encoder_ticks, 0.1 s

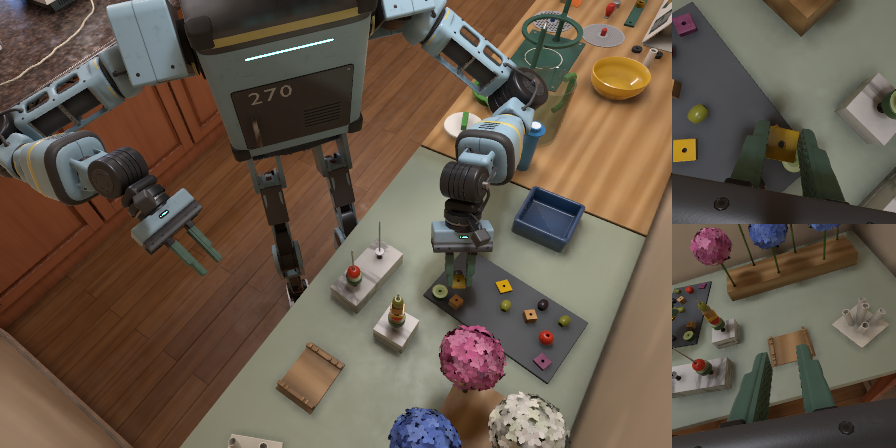R joints 52 77 -36 138 -120 47 28, 449 -242 291, 67 46 -58, 57 -82 0, 24. L joints 61 45 -56 109 43 -74 -145, 529 210 111, 47 -15 -87, -32 -95 -2, 27. Torso joints 476. Base. Camera 941 -107 972, -59 11 -80, 28 96 -7
2636,2919,1643,3616,678,2586,2368,24,2741,2556,1410,3291,2532,1209,398,27,476,0,0,2048

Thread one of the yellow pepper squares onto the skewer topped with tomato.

2636,2919,1643,3616,679,2586,2368,24,2770,2484,1399,3347,2471,1059,558,25,476,0,0,2048
